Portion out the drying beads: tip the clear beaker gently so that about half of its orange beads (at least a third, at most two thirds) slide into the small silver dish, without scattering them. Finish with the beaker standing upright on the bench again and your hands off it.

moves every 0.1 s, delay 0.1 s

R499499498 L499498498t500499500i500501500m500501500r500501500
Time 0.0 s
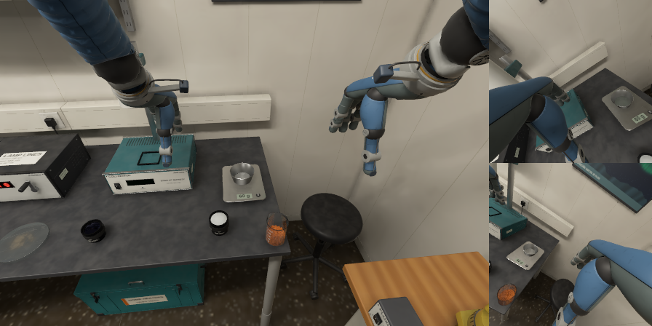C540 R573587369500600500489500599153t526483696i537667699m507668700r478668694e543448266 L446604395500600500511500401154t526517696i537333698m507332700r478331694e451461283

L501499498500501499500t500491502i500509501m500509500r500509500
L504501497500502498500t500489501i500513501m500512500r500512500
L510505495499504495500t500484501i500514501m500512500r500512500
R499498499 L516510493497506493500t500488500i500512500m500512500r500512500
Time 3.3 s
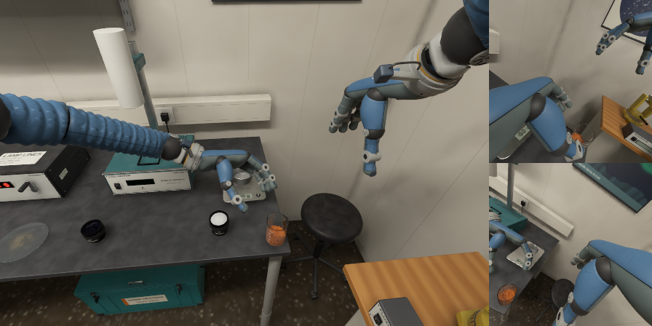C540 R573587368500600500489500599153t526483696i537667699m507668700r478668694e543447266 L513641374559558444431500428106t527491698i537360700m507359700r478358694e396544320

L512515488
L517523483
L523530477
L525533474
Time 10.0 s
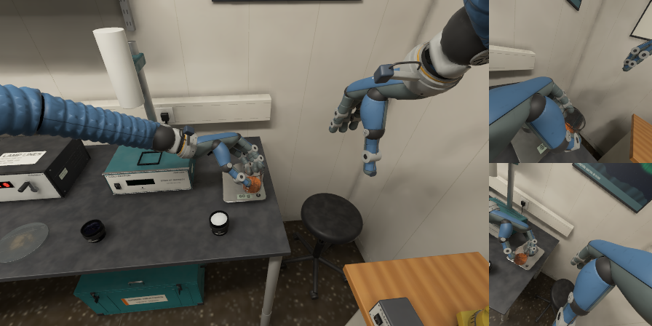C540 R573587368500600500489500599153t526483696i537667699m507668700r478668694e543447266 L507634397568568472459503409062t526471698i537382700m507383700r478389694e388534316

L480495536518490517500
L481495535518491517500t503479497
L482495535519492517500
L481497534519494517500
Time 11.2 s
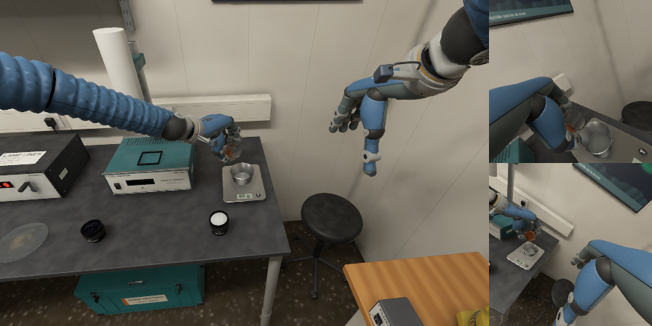C540 R573587368500600500489500599153t526483696i537667699m507668700r478668694e543447265 L488640433522594526463533413062t528471698i537382700m507383700r478389694e400527319

L498508507506499507500
L499504503504500504500
L499501500
hold
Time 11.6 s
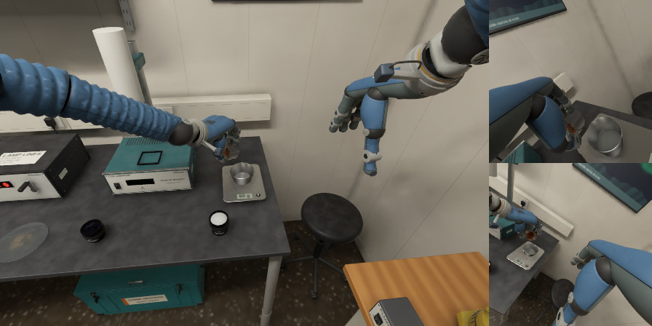C540 R573587368500600500489500599153t526483696i537667699m507668700r478668694e543447265 L487643437515593532461536415062t527471698i537382700m507383700r478389694e402529321

hold
hold
hold
hold
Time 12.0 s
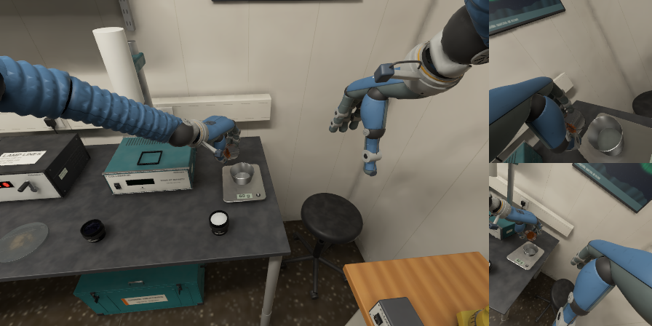C540 R573587368500600500489500599153t526483696i537667699m507668700r478668694e543447265 L486644437515593533461536415062t527471698i537382700m507383700r478389694e402529321

hold
hold
hold
L501499498502500502500
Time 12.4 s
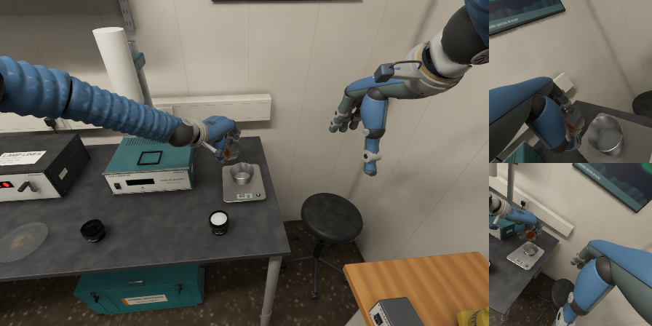C540 R573587368500600500489500599153t526483696i537667699m507668700r478668694e543447265 L486644437515593533461536415062t527471698i537382700m507383700r478389694e402529321

L502499496504500504500
L505500494507500509500
L508501492511499513500
L511501490513499516500
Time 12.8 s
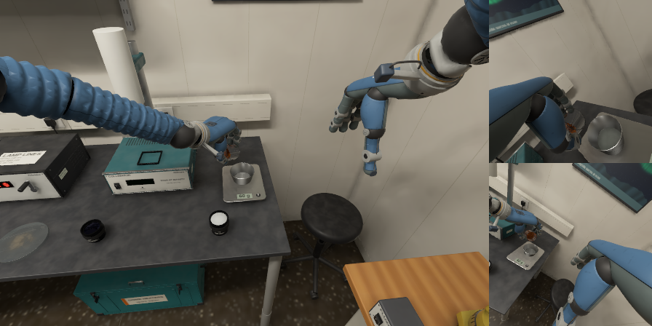C540 R573587368500600500489500599153t526483696i537667699m507668700r478668694e543447265 L487644436510592537459538417062t527471698i537382700m507383700r478389694e405528321

L512502489514500518500
L511501490514500518500
L508501492513500517500
L506501493511500515500e534503506
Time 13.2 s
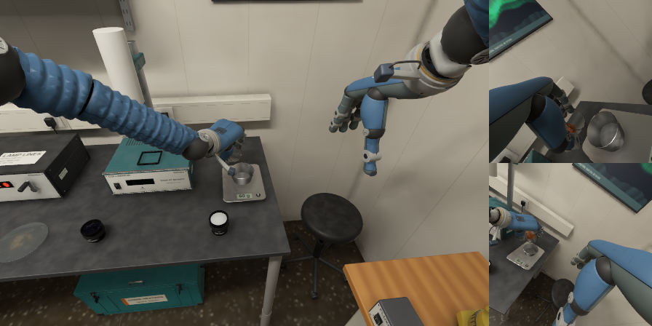C540 R572587368500600500489500599153t526483696i537667699m507668700r478668694e543447265 L490645435494586550452542423062t527471698i537382700m507383700r478389694e415526323

L505501494510500514500e531505505
L504500494508500512500
L504500494507500510500
L503500495506500509500
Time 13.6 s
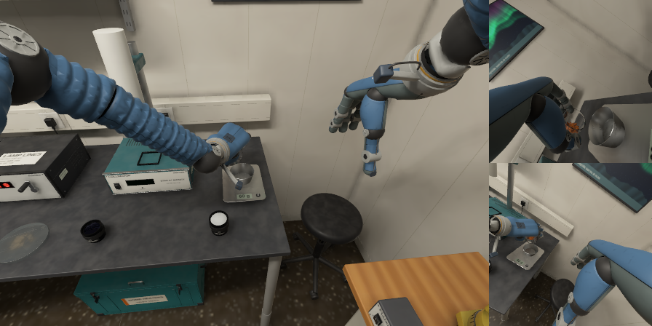C540 R572588368500600500489500599153t526483696i537667699m507668700r478668694e543447266 L491646434482579559446543427062t527471698i537382700m507383700r478389694e423526324

L504499496506500508500
L503500496506500508500
L503500495506500508500
L503500495507500508500
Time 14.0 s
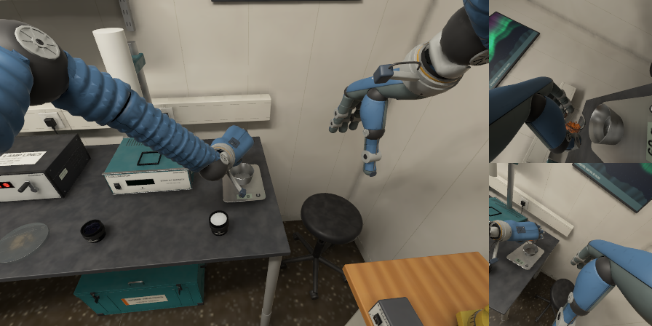C540 R572587368500600500489500599153t526483696i537667699m507668700r478668694e543447266 L492646433476573564443543430062t527471698i537382700m507383700r478389694e428527325

L503499495507500508500
L503499495507500508500
L503498495506500508500
L503498496505500507500
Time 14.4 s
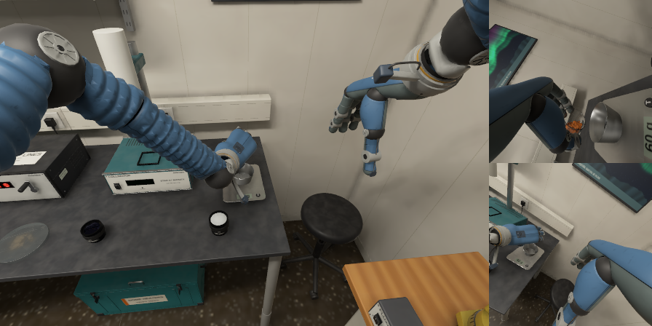C540 R572587368500600500489500599153t526483696i537667699m507668700r478668694e543447266 L492646432471567569439543433062t527471698i537382700m507383700r478389694e433528325

L502498496504499506500
hold
L500498498
hold
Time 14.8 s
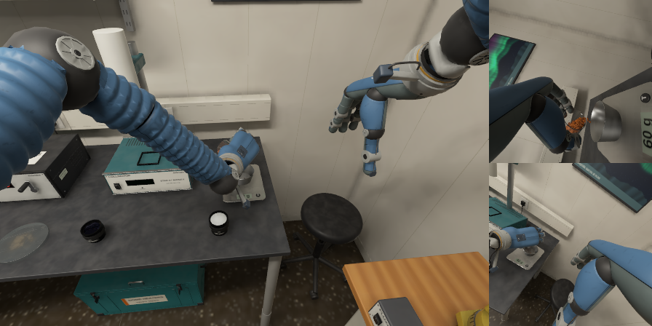C540 R572587368500600500489500599153t526483696i537667699m507668700r478668694e542447266 L493645432466561572437542435062t527471698i537382700m507383700r478389694e438529325

hold
hold
L499498498501501501500
L500498498501501502500
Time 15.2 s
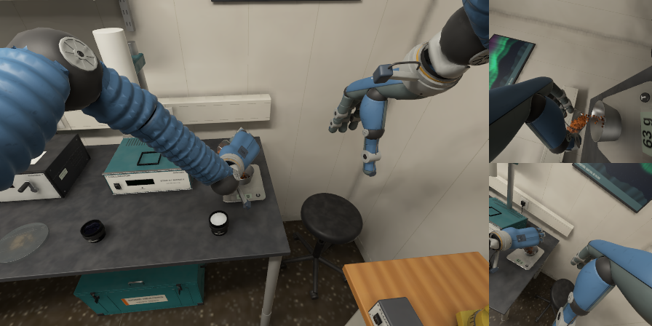C540 R572587368500600500489500599153t526483696i537667699m507668700r478668694e542447266 L493645432466561572437541434062t527471698i537382700m507383700r478389694e438529325

L500498498502501503500
hold
hold
L500498498501500501500
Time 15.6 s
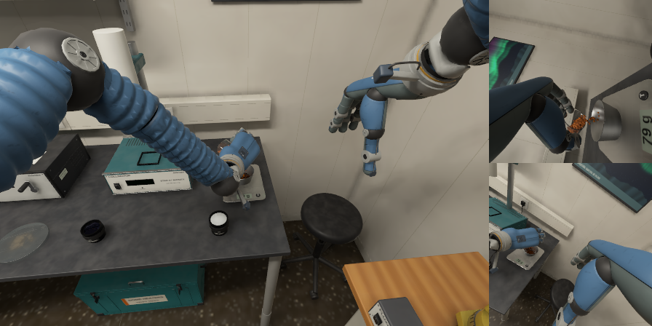C540 R572587368500600500489500599153t526483696i537667699m507668700r478668694e542447266 L493645432465559573435541436062t527471698i537382700m507383700r478389694e439529325

hold
L499498498
hold
hold
